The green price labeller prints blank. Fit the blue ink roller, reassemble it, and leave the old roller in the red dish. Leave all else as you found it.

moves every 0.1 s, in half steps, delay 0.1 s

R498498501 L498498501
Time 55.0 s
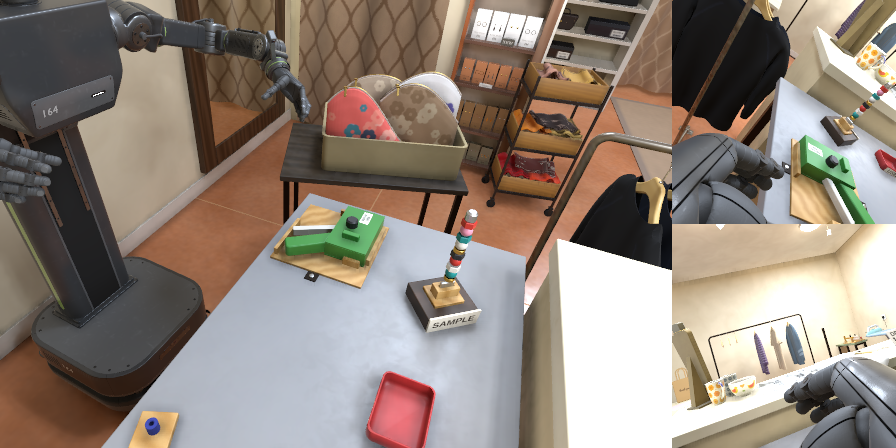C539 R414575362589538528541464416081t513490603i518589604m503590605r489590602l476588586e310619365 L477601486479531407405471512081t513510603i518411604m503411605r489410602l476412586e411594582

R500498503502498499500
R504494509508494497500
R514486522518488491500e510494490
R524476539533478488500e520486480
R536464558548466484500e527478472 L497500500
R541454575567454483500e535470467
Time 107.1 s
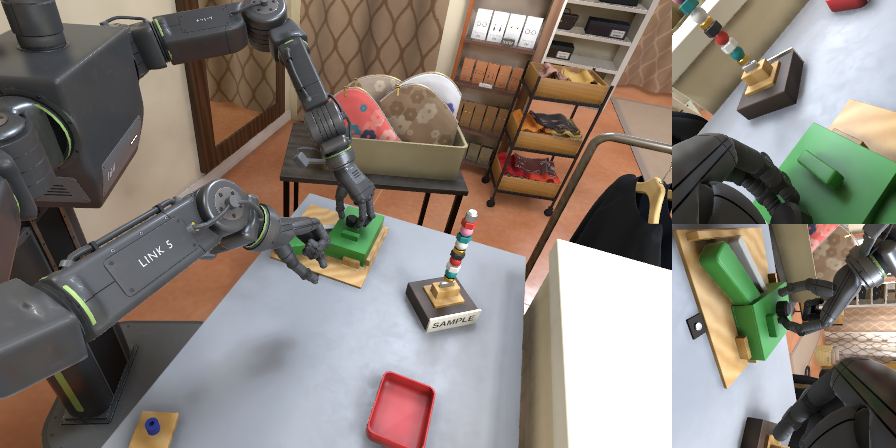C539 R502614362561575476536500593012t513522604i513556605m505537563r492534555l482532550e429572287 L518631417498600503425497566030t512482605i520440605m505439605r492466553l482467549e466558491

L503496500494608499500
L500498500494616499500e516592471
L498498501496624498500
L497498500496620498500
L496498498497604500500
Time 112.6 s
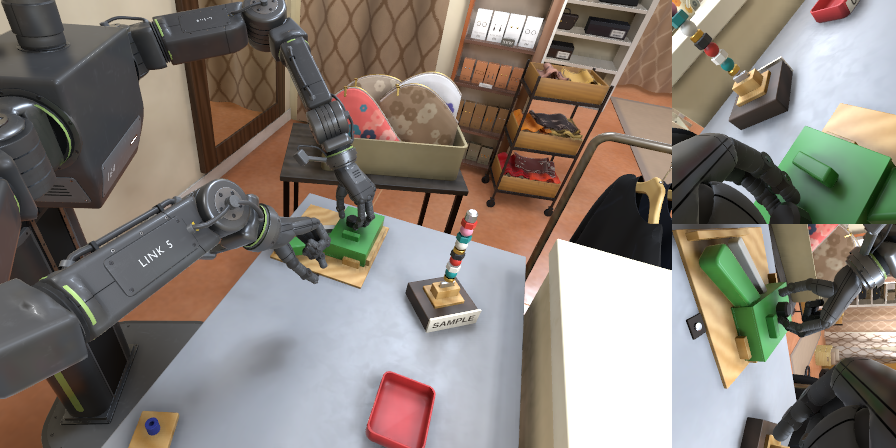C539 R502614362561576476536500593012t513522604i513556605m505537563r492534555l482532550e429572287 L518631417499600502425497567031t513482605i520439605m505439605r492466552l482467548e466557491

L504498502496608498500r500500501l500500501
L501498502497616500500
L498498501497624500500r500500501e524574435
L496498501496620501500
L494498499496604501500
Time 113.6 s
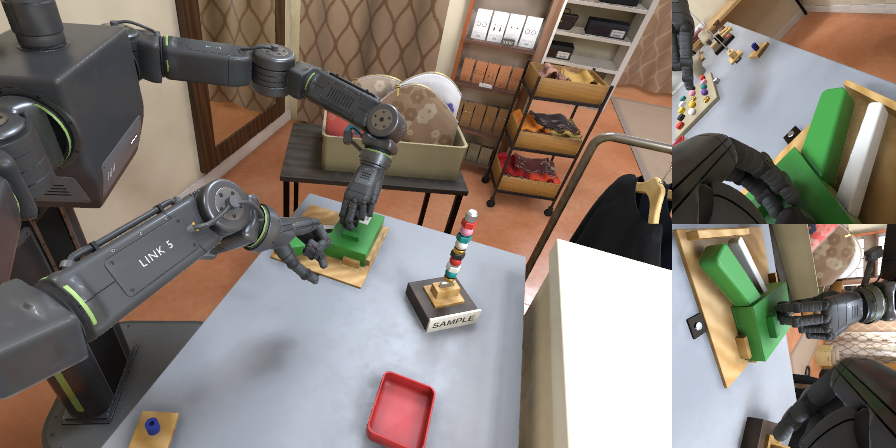C539 R502614362561576476536500593012t513522604i513556605m505537563r492534555l482532550e429572287 L519631417500600500543500590030t513482605i520440605m505439605r492466556l482467550e471578478

hold
L498500501
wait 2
Lt500495500i499505500m500504501
L497498502502498499500
Lt500495500i500505500m500505500
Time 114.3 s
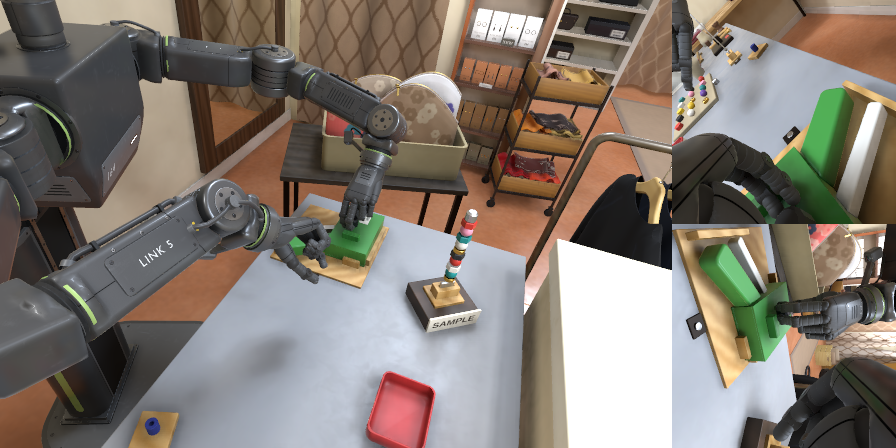C539 R502614362561576476536500593012t513522604i513556605m505537563r492534555l482532550e429572287 L519631417499600500543501590030t513481605i520440605m505439605r492466556l482467550e471578477

L498498501500494500500t500495500i500505500m501506500
L498498501500488500500t500501500i500505500m501506500
L498498501500480500500t500496499i500502499m500502499
L498500504500460500500t501488496i499505498m499504497r500500498l500500498e491490542
L498500504499436498500t502480493i499507497m499507496
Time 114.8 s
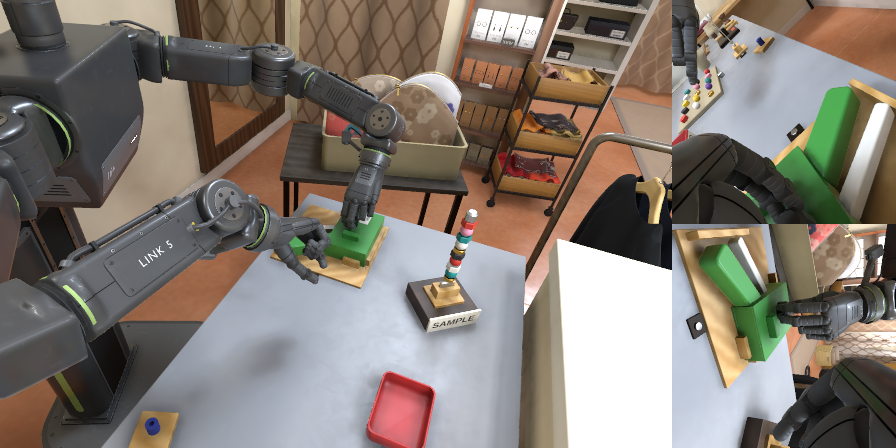C539 R502614362561576476536500593012t513522604i513556605m505537563r492534555l482532550e429572287 L519630417500600500537500593020t512478605i520446606m506445606r492466556l482467550e470578479

L498498504499406498500t502480493i498509497m500509496r500500497l501500498
Re504500502 L498498501499386498500l501499498e477444572
L498496501499380498500t502483494i498510497m500510496r500500498
L497496500497384500500r500500498l500500498e489382506
L498496501496392501500r500500498l500500498e492378476
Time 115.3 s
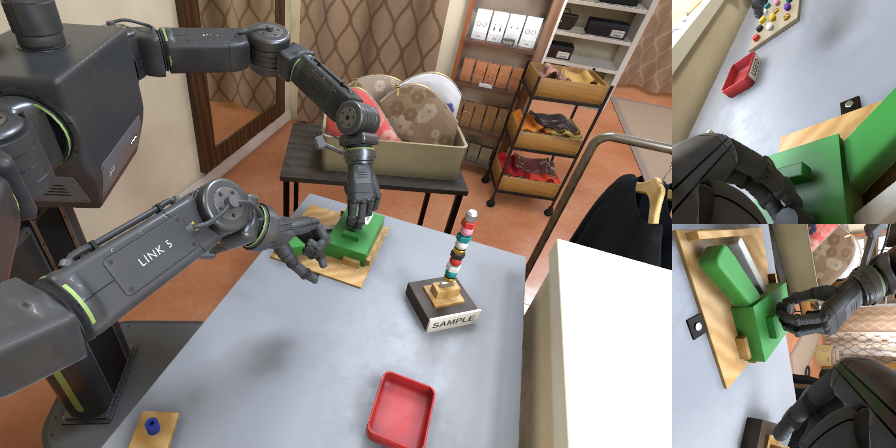C539 R502614362561575476536500593012t513522604i513556605m505537563r492534555l482532550e429572287 L519631417500600502474498597018t513475604i520445605m506444605r492466552l483467547e467570493

L497498502496400501500e496410468
L497498502498404501500t501481494r500500498l500500498e500466480
L497498502498396501500
L498498501499382498500
L500498500500370497500t502482494r500499498l500499499
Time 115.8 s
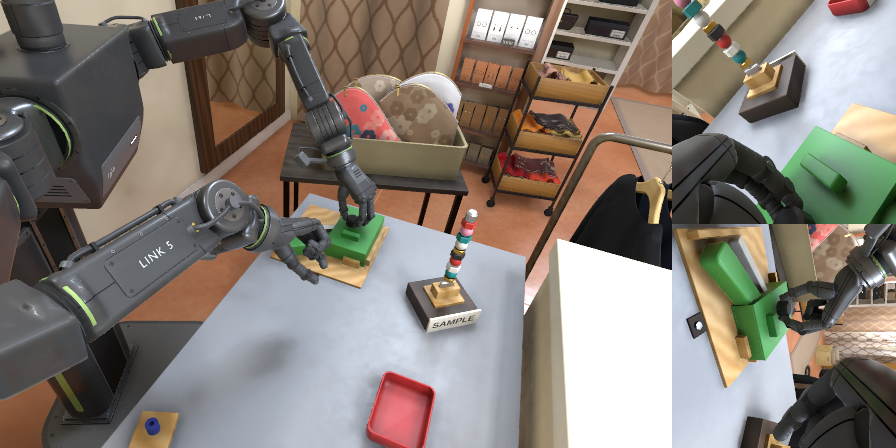C539 R502614362561576476536500593012t513522604i513556605m505537563r492534555l482532550e429572287 L519631417498600501416498554018t513475604i520446605m506445605r492466549l482467544e466554489

L501498502500364497500e522508416
L501498502500362497500e521504397
L501498502502362499500e513486373
L498498501502370499500e506486368
L498498501503384500500i499507498m499508497r499499499l500499499e497484375
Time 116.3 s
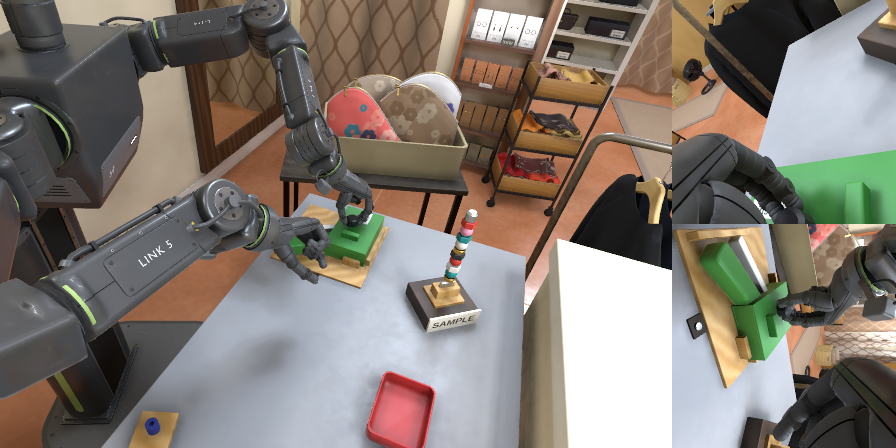C539 R502614362561575476536500593012t513522604i513556605m505537563r492534555l482532550e429572287 L519631417499600499404499472018t513476604i520447605m506445605r492465548l482466543e470555472

L498498501502414499500e493488403
L498498501500448500500
hold
hold
Lt504480494r500499500
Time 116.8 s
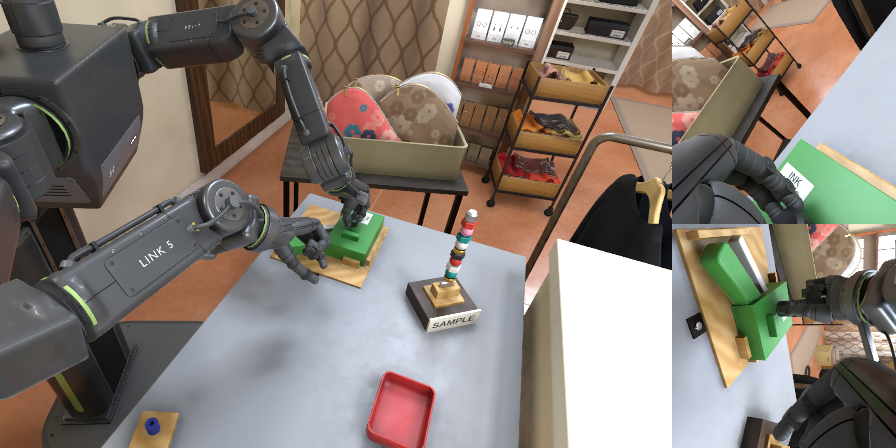C539 R502614362561575476536500593012t513522604i513556605m505537563r492534555l482532550e429572287 L519631417500600500442500419018t512476604i520447605m505445605r491464547l482465543e469552455

hold
L497498502500502500500t503486496i499505498m500506498
L497498502500510500500t500496499i500502500m500502500r500501500
L497498502500522500500t499501500i500499500m500499500e504506522
L498498501500550500500t499501500i500499500m500499500e504504549
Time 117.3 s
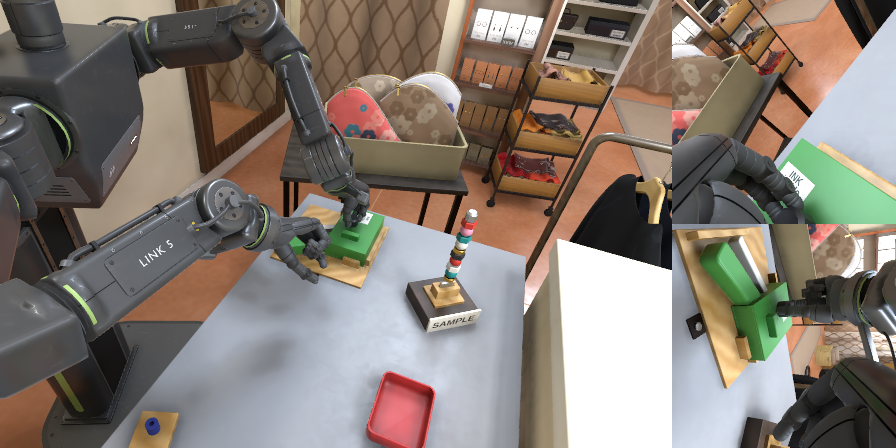C539 R502614362561576476536500593012t513522604i513556605m505537563r492534555l482532550e429572287 L519630417500600500441500419018t513476604i520446605m505445605r491464547l482465542e469552455

L498500501500580500500t499502500i500498500m500498500
L497498502500608500500t499502500i500498500m500498500e499496596
L495498504500624500500t499504500i500496500m500496500e497516620
L495498504497632500500m500497500e494540632
L497498502497634500500i500497500r500500501l500501501
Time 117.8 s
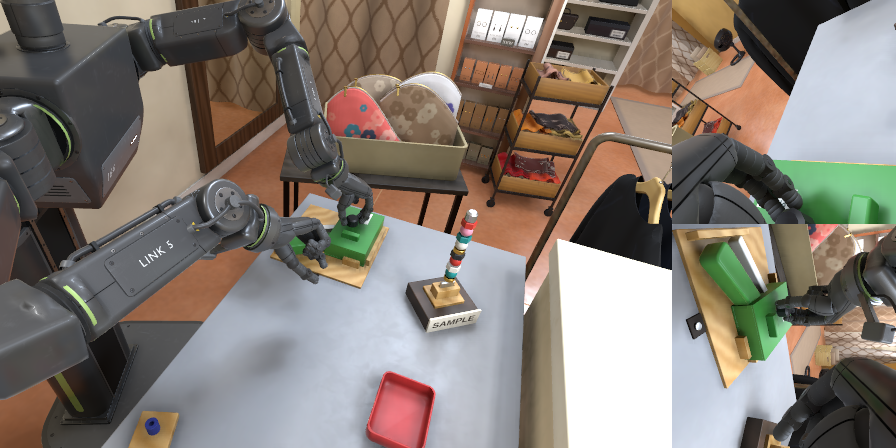C539 R502614362561576476536500593012t513522604i513556605m505537563r492534555l482532550e429572287 L519631417499600501407500463025t512480605i520443605m505442605r491465547l482465542e469552470

L497498502496634498500t501500500r500501505l500502504
L497498502498634497500r500501504l500501503e481508572
L497498502496626498500l500500504
L500496503496616498500r500500502l501500503
L504494502496610498500l501501503
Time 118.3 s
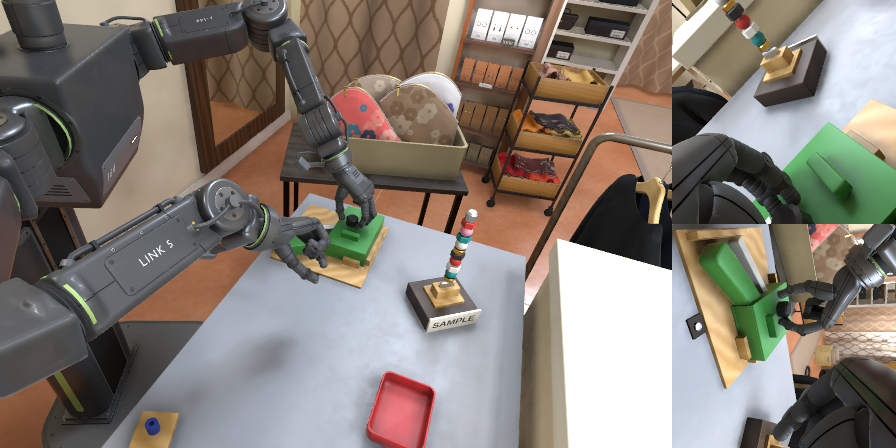C539 R502614362561575476536500593012t513522604i513556605m505537563r492534555l482532550e429572287 L519631417498600502416498555029t512482605i520440605m505440605r491466551l481466546e466556490

L504496502495610496500r500500502l501501502e503586520
L501496502496612498500i499499500r500500502
L498498501496620498500l500500501
L496498501497624500500r500500502l500500501
L496498501496618501500e524550412
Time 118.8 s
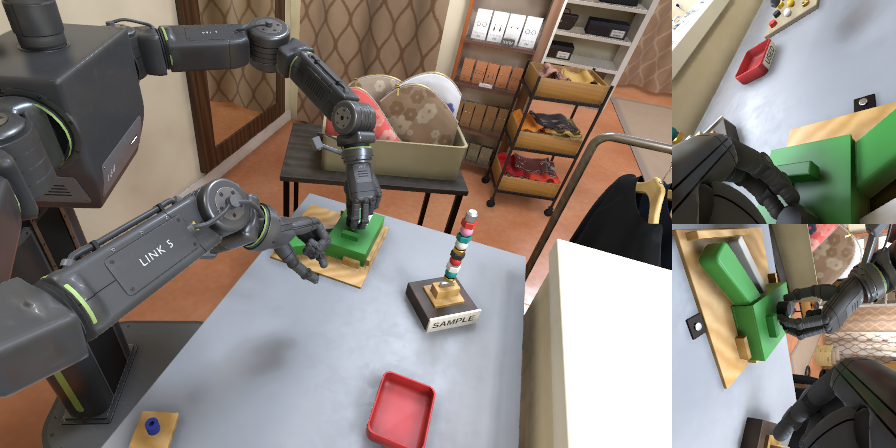C539 R502614362561576476536500593012t513522604i513556605m505537563r492534555l482532550e429572287 L520631417500600502481498598030t513482605i520439605m505440605r492466554l482467549e467571492

L494498499496600501500
L496498498497564500500
L496498501
hold
hold
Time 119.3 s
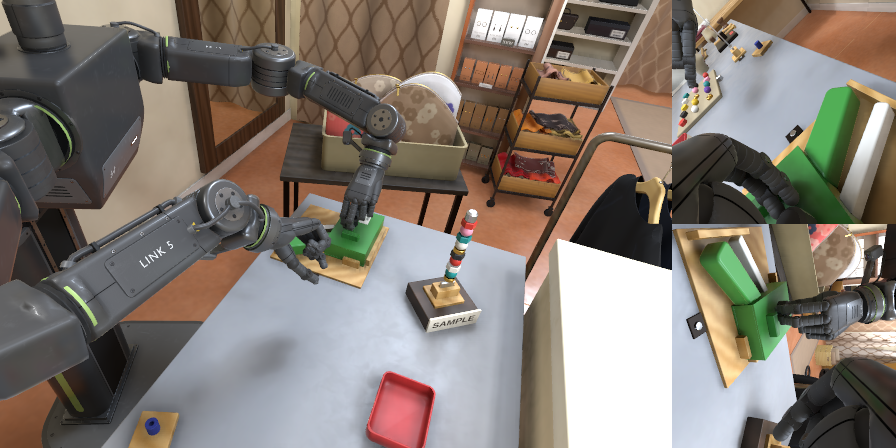C539 R502614362561576476536500593012t513522604i513556605m505537563r492534555l482532550e429572287 L519631417499600499541501591030t513482605i519439605m505440605r492466555l482467550e471578478

hold
Lt500498500i500501500m500501500
Lt500494500i500505500m500505500
L498498501500498500500
L498498501500496500500t500495500i500505500m500505500
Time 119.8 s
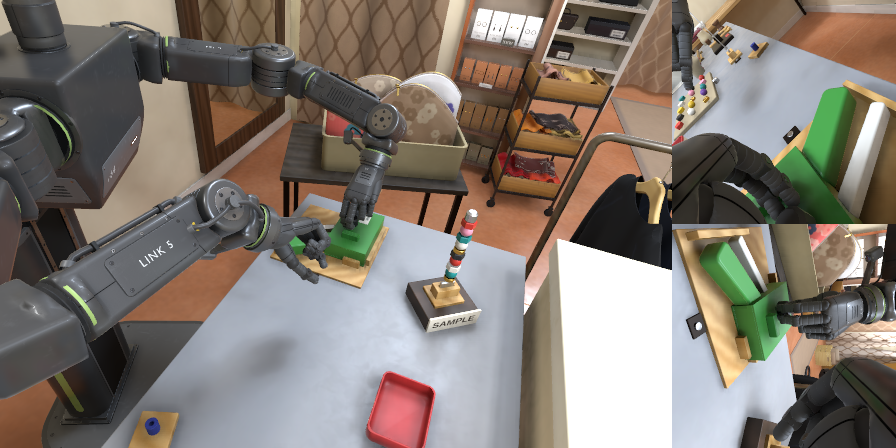C539 R502614362561576476536500593012t513522604i513556605m505537563r492534555l482532550e429572287 L519630417500600500543500590026t513480605i519441605m505441605r492466555l482467550e471578478

L498498501500488500500t500500499i500505500m500501500
L497498502500480500500t500496499i500502500m500502499
L497500502500458500500t501488497i500505499m500506498r500500498l500500498
L498500504500436500500t502481494i499508497m500509496l501500498e485482561
L497498502499412498500t503480494i499509497r500500498
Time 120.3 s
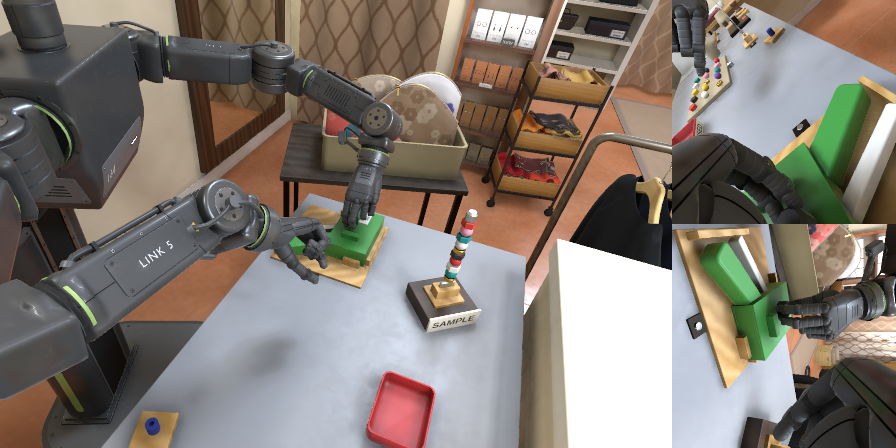C539 R502614362561576476536500593012t513522604i513556605m505537563r492534555l482532550e429572287 L519631417500600500528500596019t512476604i520445606m505445605r492466554l482467549e470578481

L497498502499394498500t503483495i498508497r500500498l501499498
L497498502499384498500t503482494i498509497r500500498
L496498501497384500500r500500498l500500498e488398517
L496498501497390500500r500500498l500500498e492386486
L493498500497396502500r500500498e496418478
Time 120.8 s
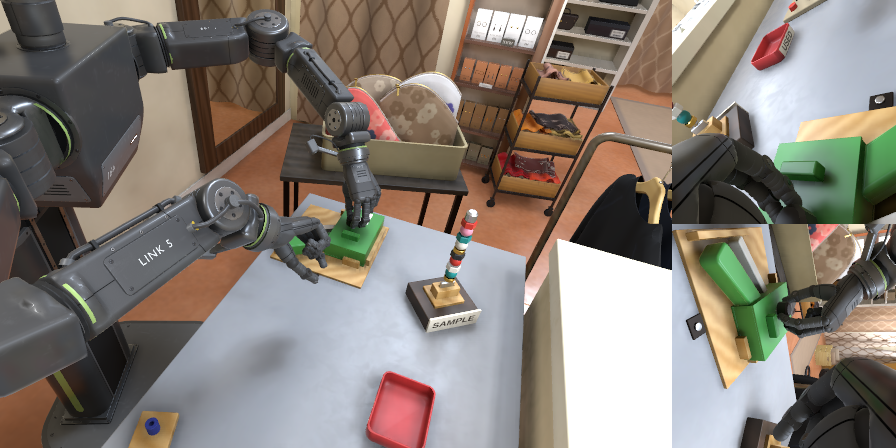C539 R502614362561575476536500593012t513522604i513556605m505537563r492534555l482532550e429572287 L519631417500600502453499588018t512475604i520444605m505446605r492466551l482467546e466566493

L494498499497396502500e502466479
L497498500497390500500t503483494r500500498l500499498
L500498500499382498500
L501498502500376497500
L502498499500374497500r500499499l500499499e521504422
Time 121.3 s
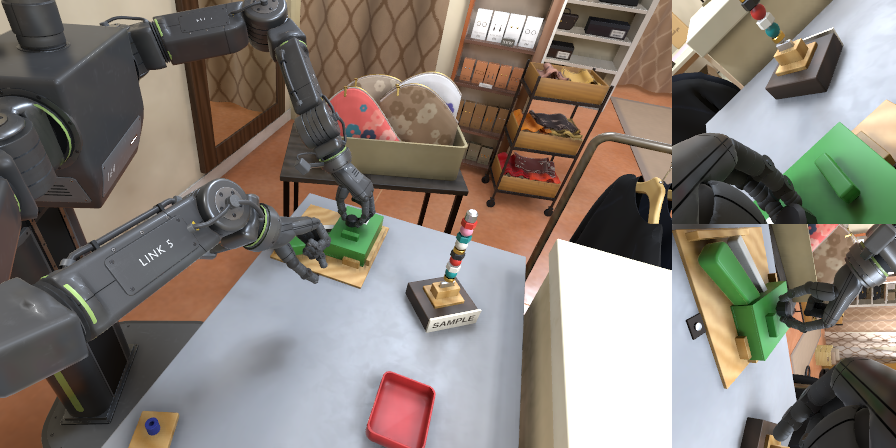C539 R502614362561575476536500593012t513522604i513556605m505537563r492534555l482532550e429572287 L519631417499600500405499530018t513475604i520444605m505445605r492466549l482466544e467556489

L501498502502374499500e522500402
L500498500502380499500e514480388
L498498501502392499500e504468385
L497496502502414499500r500499499e498468400
L497492502502446499500
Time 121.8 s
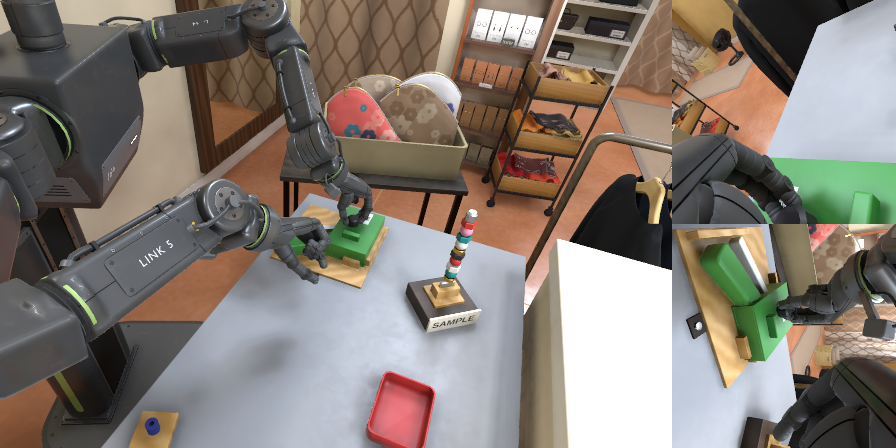C539 R502614362561576476536500593012t513522604i513556605m505537563r492534555l482532550e429572287 L519631417500600499414500450018t513475604i520444605m505446604r492465548l482465543e470554470

hold
L498494504t502488497i499507498m500505499
hold
Lm500504499
hold
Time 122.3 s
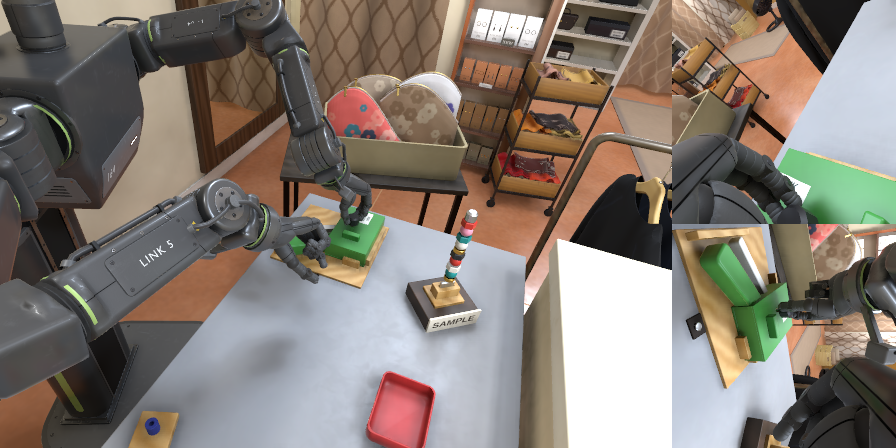C539 R502614362561576476536500593012t513522604i513556605m505537563r492534555l482532550e429572287 L519630417500600500423500436018t513476604i520444605m505446605r492464547l482465543e469551462

Lt502487496
L498498501
L498488501
L497476502
L495464506498502501500
L491460512494506499500
L487468522488516497500
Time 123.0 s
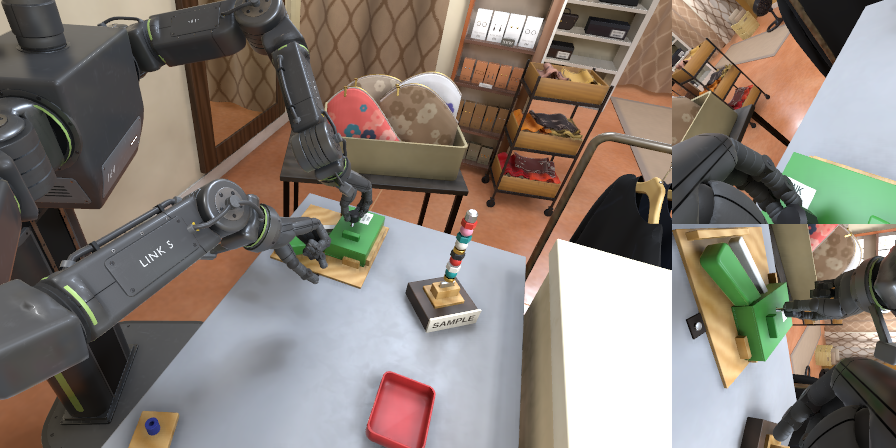C539 R502614362561576476536500593012t513522604i513556605m505537563r492534555l482532550e429572287 L519627417500600500423500436018t513476604i520444605m505446605r492464547l482465543e469550463

L482482533480524493500
L477494542474532492500t501487496i499508498m500505498e481480602
R498498504 L472500546470536493500t501485495i499509497m500506497e475488611
R502500513 L471502549470536493500t502483494i498510497m500507497
R508502527 L470502547468536491500t502482494i498510497
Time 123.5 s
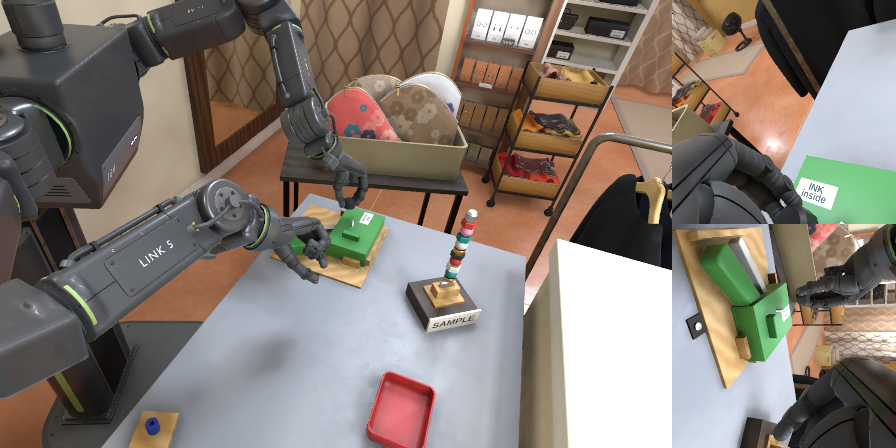C539 R502614362561576476536500593012t513522604i513556605m505537563r492534555l482532550e429572287 L516623423503599486413496450018t513475604i520444605m505446605r492464547l482465543e466545480

R514504549 L471504549468536491500
R523506570500502500500 L471504549468538491500
R530506590 L471504549468538491500e445546621
R534508607 L471504549468536491500e440556614
R536508615 L473506548468536491500e436556602
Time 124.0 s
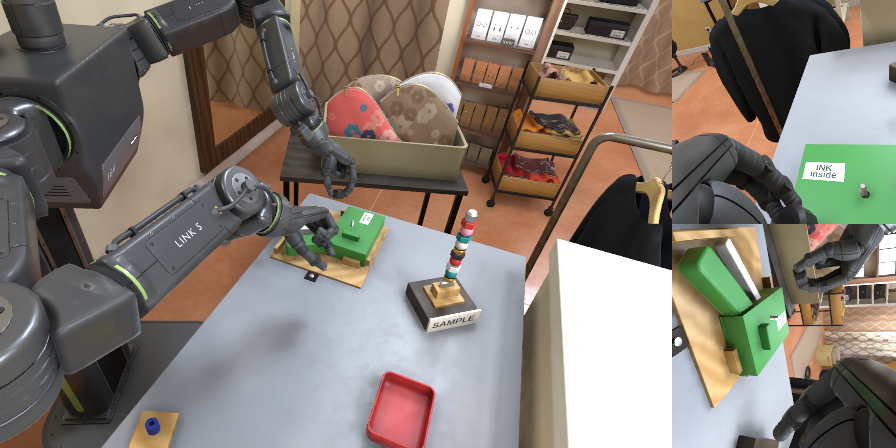C539 R506615372561576476537500593012t513522604i513556605m505537563r492534555l482532550e441573293 L511624432503593464403494476018t513475604i520444605m506446605r492464547l482465543e457549504

R537510617 L475508544468536491500
R537510617 L478512541468536491500
R538512614 L481518534470536493500e454542552
R531522599 L482532533475528494500e464542539
R525534581 L484548529484518495500t502484495i499509498m499506498e476546528
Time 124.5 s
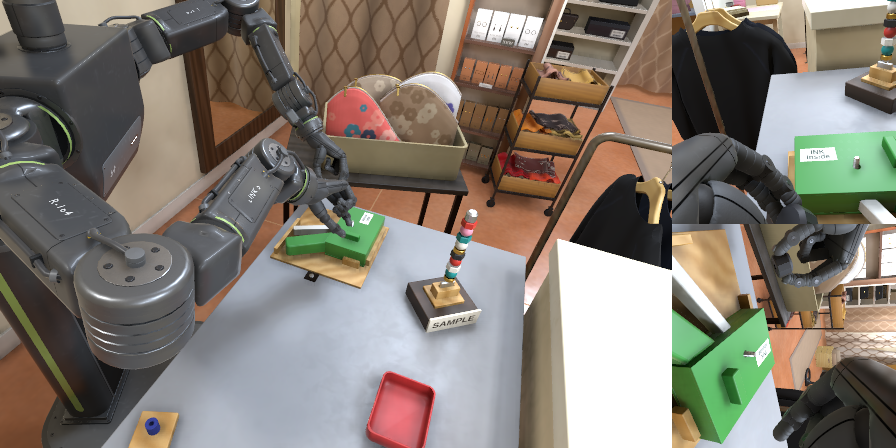C539 R514618396561576475537501593012t513522604i513556605m505537563r492534555l482532550e462575312 L506626440496583444400497504018t513475604i520444605m506446605r492464547l482465543e444559522

R515538551502500499500 L486552521t502488497i499507498m499504499e490544513
R506538525 L490548510i499508498m500505499
R502526509 L494532502
hold
hold
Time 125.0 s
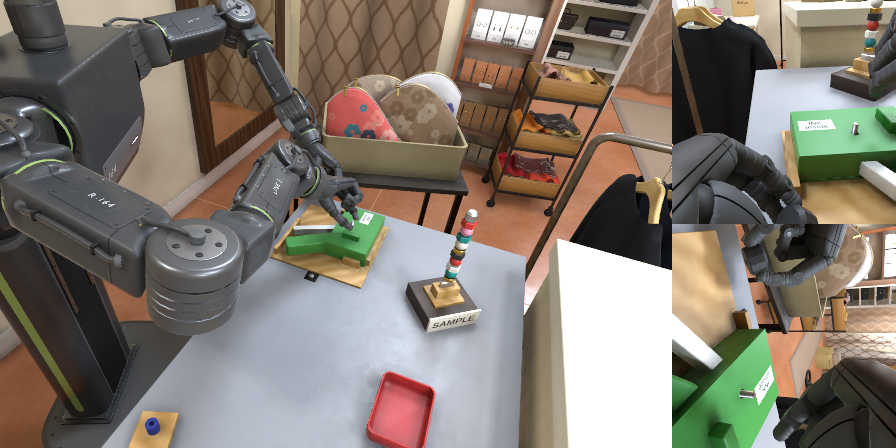C539 R518625407561576476537500593012t513522604i513556605m505537563r492534555l482532550e469580323 L503635444493579439401500512018t513476604i520444605m505446605r492464547l482465543e441568526

hold
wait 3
R498498497 L498500497
R499498496
hold
L498498497
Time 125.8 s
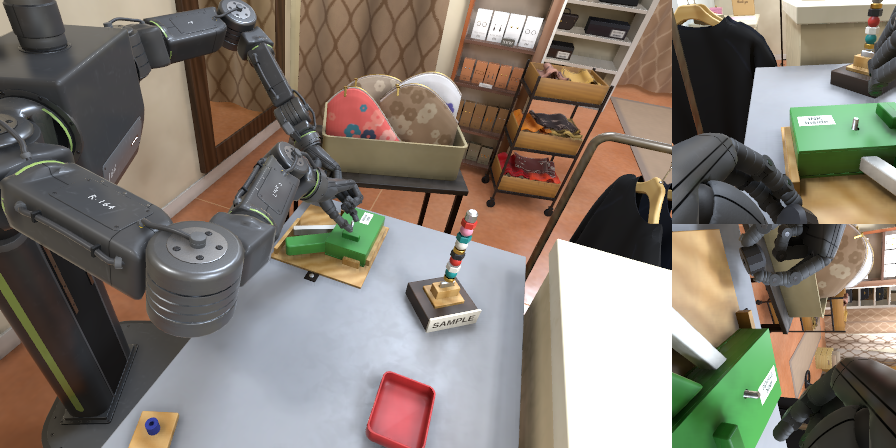C539 R518625407561576476537500593012t513522604i513556605m505537563r492534555l482532550e469580323 L503636444493579439401500512018t513476604i520444605m505446605r492464547l482465543e441569526

hold
L499498498
hold
R496500498
R496508498
R496516498
R496526498
R496530498e500510503
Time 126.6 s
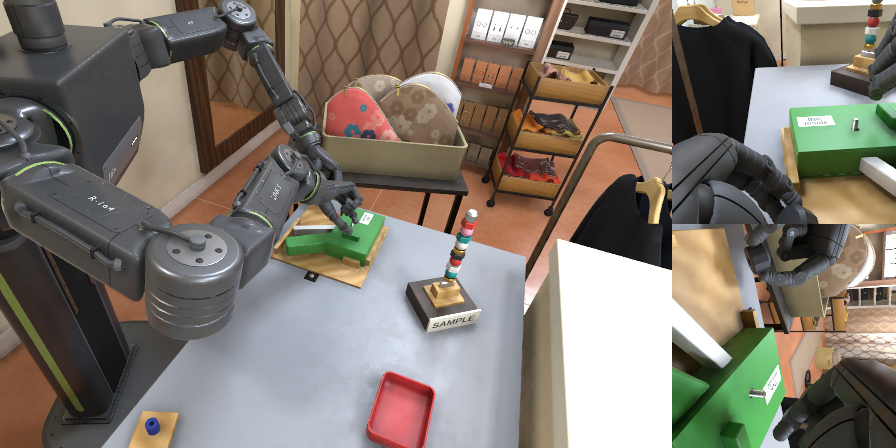C539 R518627407561576476537500593012t513522604i513556605m505537563r492534555l482532550e469581323 L504636444493579439401500512018t513476604i520444605m505446605r492464547l482465543e441569526

R496530498e500510503
R499526498
R497518500
hold
hold
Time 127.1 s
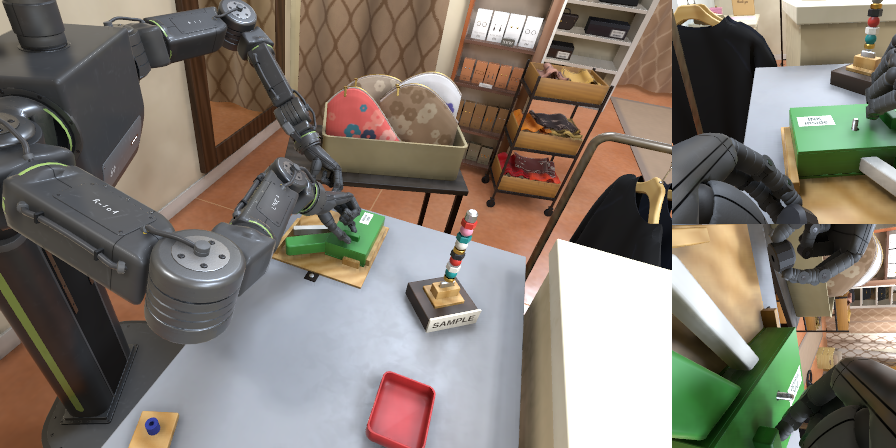C539 R517632406561576476537500593012t513522604i513556605m505537563r492534555l482532550e468583323 L504636444493579439401500512018t513476604i520444605m505446605r492464547l482465543e441569526

hold
Rt500502500i500497500
Rt500505500i500495500
Ri500495500
Rt500504500i500494500
Rt500504500i501494500
Rt500504500i501494500
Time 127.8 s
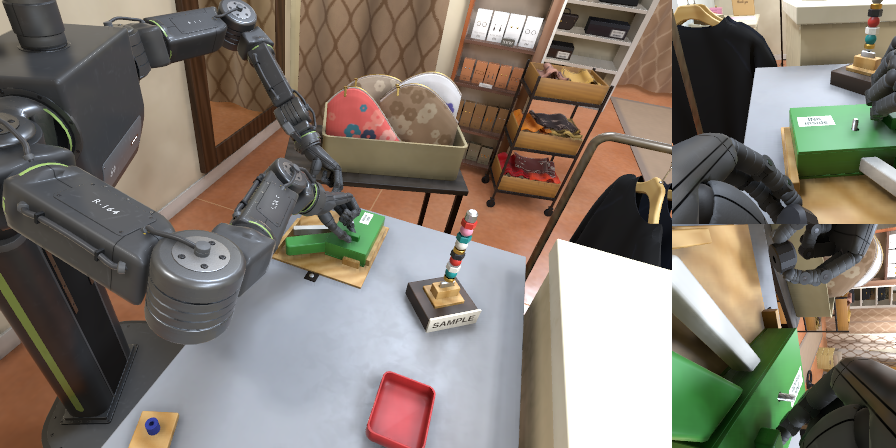C539 R517632407561576476537500593005t513527604i513551606m505537563r492534555l482532550e468584323 L504636444493579439401500512018t513476604i520444605m505446605r492464547l482465543e441569526

Rt500501500i501497499
Rt500504499i501493498m500500499
Rt501509497i502489496m500500497r500500498l500501498
Rt501512496i502486495l500500498
R499498498m500500497r500500497l501500498
R499488498t501512496i502486495m500500497l501500498
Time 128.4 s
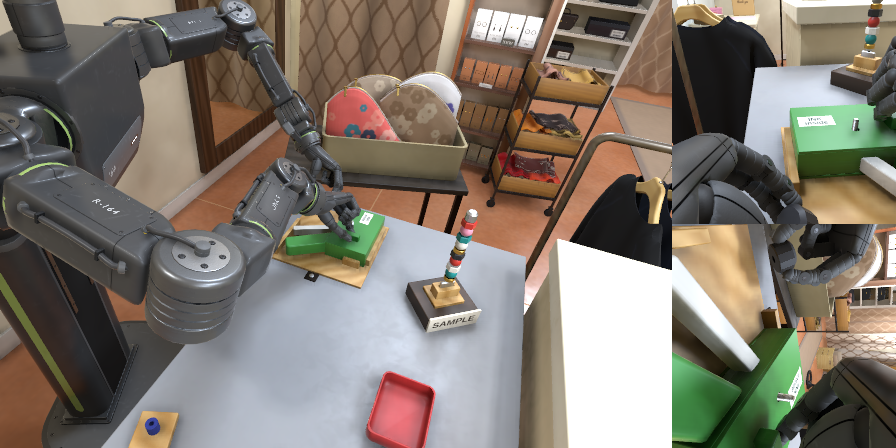C539 R517632407561576476537500593001t513529604i514548606m505537560r492534554l482533548e468584323 L504636444493579439401500512018t513476604i520444605m505446605r492464547l482465543e441569526

R499474498r500500498
R499464498m500500497r500500498l500500498
R496462498
R496472498m500500497r500500498l500500498
hold
